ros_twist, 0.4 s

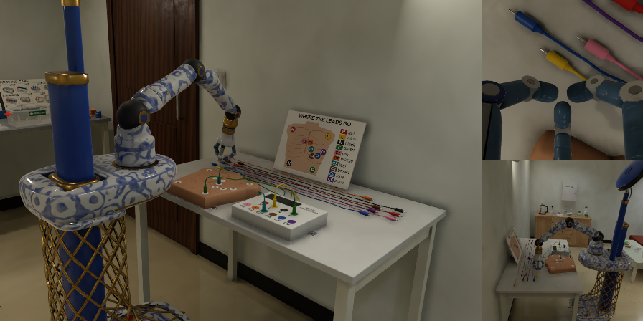R 623 149 55, 0 27 -96, -1 -96 -27, 12, tips 0 -14 133, 12 7 132, -12 7 133. Base. Camera -713 -1258 614, 69 66 -28, 70 -72 3

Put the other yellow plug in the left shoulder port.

twist: {linear: {x: 0.004, y: 0.020, z: -0.016}, angular: {x: -0.02, y: -0.10, z: -0.01}}
gripper: {position: 0.012}
thumb: {thumb_x: 0.000, thumb_y: 0.000, thumb_z: 0.000}
index: {index_x: 0.000, index_y: 0.000, index_z: 0.000}
middle: {middle_x: 0.000, middle_y: 0.000, middle_z: 0.000}
cmd_vel: {linear: {x: 0.000, y: 0.000}, angular: {z: 0.000}}
